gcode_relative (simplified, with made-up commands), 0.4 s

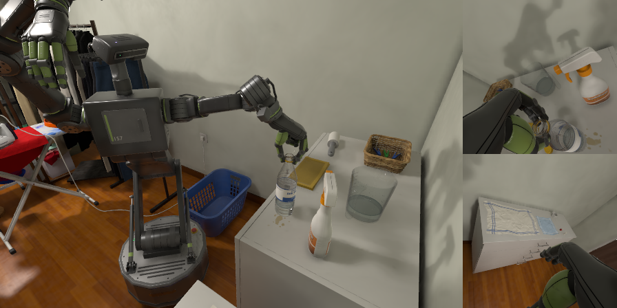R 428 7 462, 1 2 -100, 100 -1 0, 96, tips 15 -12 123, 21 106 124, 4 106 125, -13 107 122, -28 104 102. L 477 535 208, -1 0 -100, -24 -97 0, 16, tips 14 -29 124, 24 -59 125, 5 -61 125, -10 -41 57, -22 -41 51. Camera 1033 276 562, -86 13 -49, 17 99 -3

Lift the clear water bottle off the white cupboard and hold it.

T1 G91 G1 X12.3 Y-21.5 Z-50.7 A12.6 B-3.2 C-2.5 S96.0
T2 G91 G1 X-2.4 Y-32.8 Z19.3 A-0.2 B0.1 C-4.3 S1.2
T2 M100 (ring) 0.4 -2.4 -1.6
T2 M100 (little) -0.6 -1.7 -1.4
